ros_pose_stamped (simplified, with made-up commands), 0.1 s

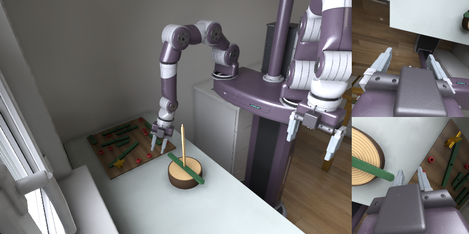R 477 -186 869, 37 0 -93, 65 -71 26, 37. L 282 347 1120, 0 0 -100, 0 -100 0, 94. Base. Camera 842 544 1529, -47 -71 -52, -81 58 -6
right_pose: {position: {x: 0.4769, y: -0.1862, z: 0.8692}, orientation: {x: 0.909, y: 0.372, z: 0.174, w: 0.070}}
right_gripper: {position: 0.0368}
left_pose: {position: {x: 0.2820, y: 0.3469, z: 1.1203}, orientation: {x: -1.000, y: 0.000, z: -0.001, w: 0.001}}
left_gripper: {position: 0.0940}
base: {forward: 0.0000, left: 0.0000, turn_left: 0.000}

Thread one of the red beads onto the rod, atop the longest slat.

right_pose: {position: {x: 0.4799, y: -0.1963, z: 0.8637}, orientation: {x: 0.927, y: 0.300, z: 0.212, w: 0.073}}
left_pose: {position: {x: 0.2819, y: 0.3468, z: 1.1203}, orientation: {x: -1.000, y: 0.000, z: -0.001, w: 0.001}}
base: {forward: 0.0001, left: 0.0002, turn_left: 0.000}
